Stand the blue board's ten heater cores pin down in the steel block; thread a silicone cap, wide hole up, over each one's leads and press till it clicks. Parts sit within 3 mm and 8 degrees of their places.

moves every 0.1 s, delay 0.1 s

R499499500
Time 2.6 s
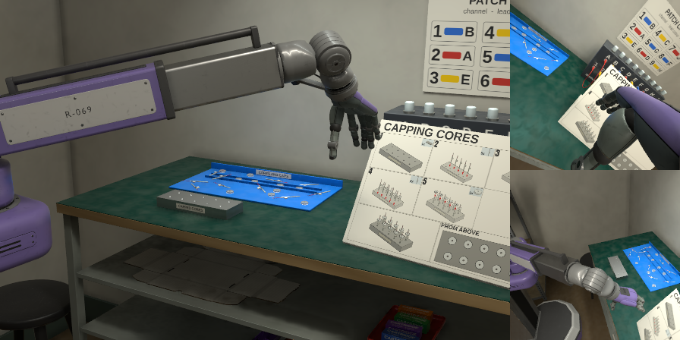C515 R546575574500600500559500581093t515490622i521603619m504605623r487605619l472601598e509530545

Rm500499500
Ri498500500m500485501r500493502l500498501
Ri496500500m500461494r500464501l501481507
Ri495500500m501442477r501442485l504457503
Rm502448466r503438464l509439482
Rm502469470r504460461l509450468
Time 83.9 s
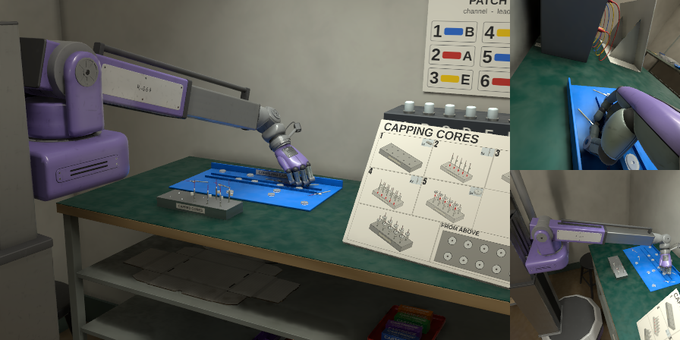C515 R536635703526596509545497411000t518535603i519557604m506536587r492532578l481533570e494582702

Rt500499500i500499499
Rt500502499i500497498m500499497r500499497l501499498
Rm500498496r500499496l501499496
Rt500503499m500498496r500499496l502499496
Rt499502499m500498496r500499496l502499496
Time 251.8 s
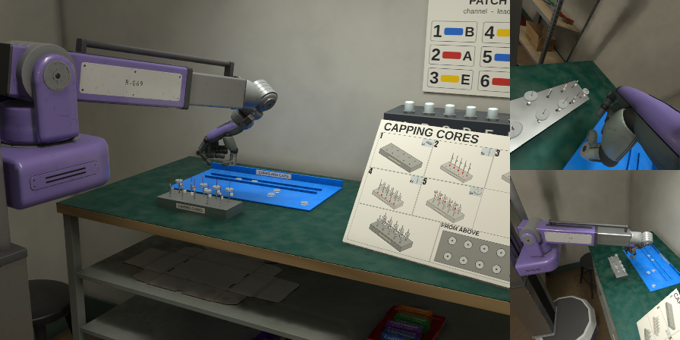C515 R479614674496600499402497521011t517527604i517569606m507536587r492531577l482532568e495561655

R560517512501506497500
R556519511500506497500
R545524508500505498500
R530528505501503498500
R516526502501502499500
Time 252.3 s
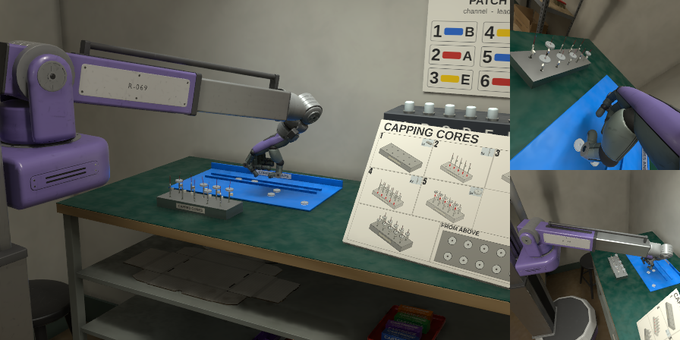C515 R508625679498600500405499530011t517527604i517569606m507536587r492531578l482532570e518571659

R504521500
R500512499500500499500
hold
hold
hold
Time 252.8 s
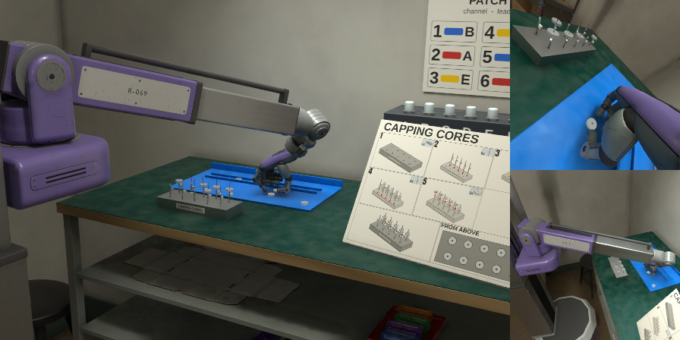C515 R511633680500600500405500531011t517527604i517569606m507536587r492531578l482532570e520576659

R499502499
R498505499
R498505499
R499503499
R500502499
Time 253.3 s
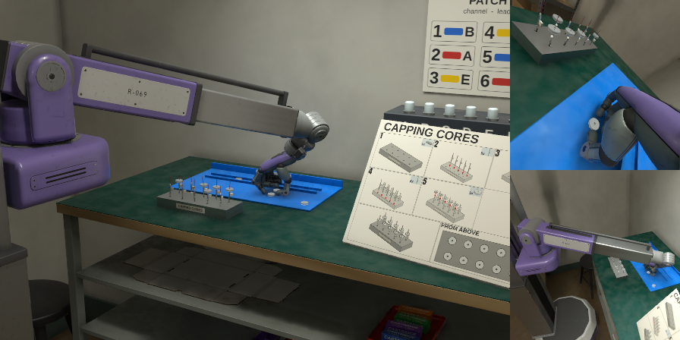C515 R510635680500600500405500531011t517527604i517568605m507536587r492531578l482532570e519578659

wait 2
Rt500502500i500499501
Rt500505500i500496500
hold
Ri500496500
Rt500502500i500496500
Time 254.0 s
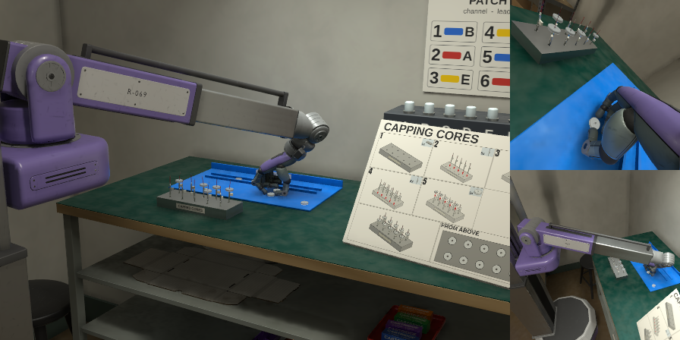C515 R510635680499600500405499531005t517531604i518565604m507536587r492531578l482532570e519578659

Ri500496500
Rt500499499i500499500m499500499r500500499
Rt501501498i501498499m500499497r500499497l501500498
Rt501502498m500498496r500499496l501499496
R500499499t501504499i501496499m500498496r500499496
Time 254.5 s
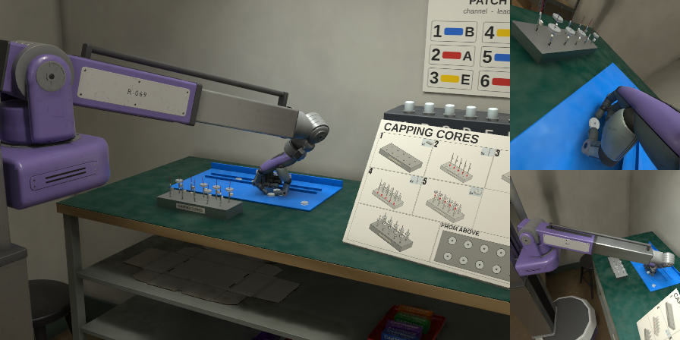C515 R510635680499600500405499531003t518531603i519563604m507535585r492531577l482532568e519578659

R500497499i500496499m500498496r500499496l501499496
R500497499m500498496r500499496l501499496
R500497499t500504499i500496499m500499496r500499496
Rt500505498i501496499m500499496r500499496l501500497
Ri501495498m500499496r500499496l501500497
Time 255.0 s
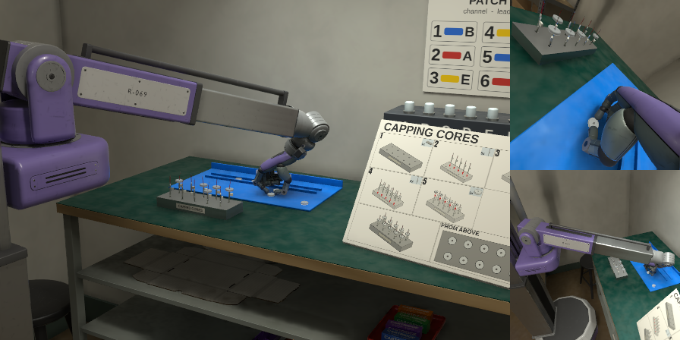C515 R510634680500600500405500531000t518532604i519561604m507533579r492529571l483530563e519578659

Rt500505498m500499496r500499496l501500497
Rm500499496r500499496l501500497
Rm500499496r500500496
R499495499t500505497m500500497l500500498
R499489499
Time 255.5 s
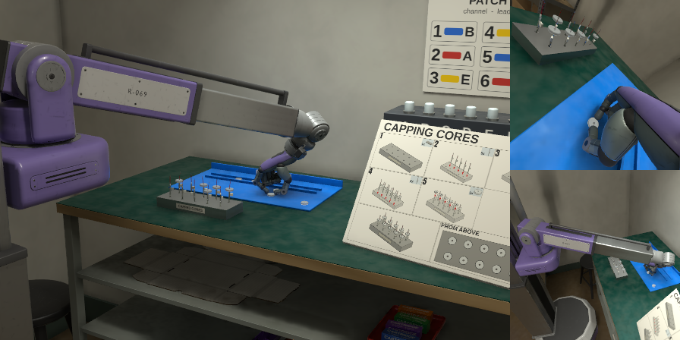C515 R510634680500600500405500531000t518533605i519561604m507532573r492528566l483531558e519577659

R495481498500500499500m500501498r500500497
R488477496500499499500
R474478491501498498500
R460481487501496498500
R448481483500495497500
